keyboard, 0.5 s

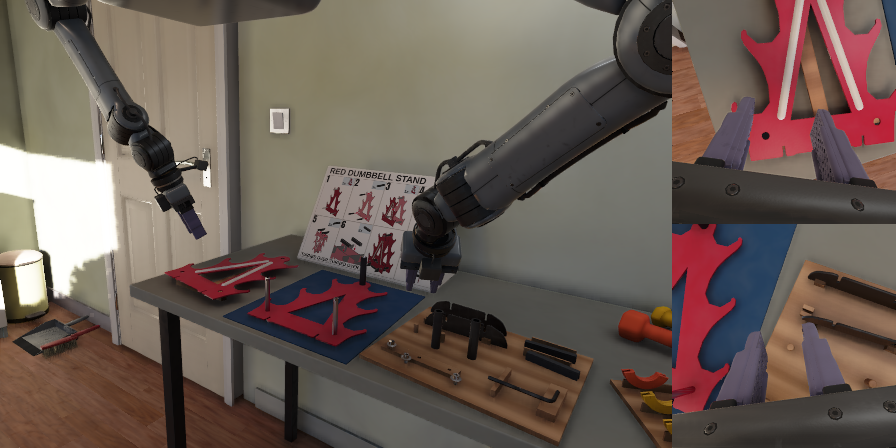R 171 289 754, 4 80 60, 99 2 -10, 34. L -332 272 1014, 36 91 22, 52 0 -85, 52. Base. Camera 400, 1 24 97, 100 -4 0

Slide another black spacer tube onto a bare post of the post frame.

R> d20 r2 s53 k6 e6
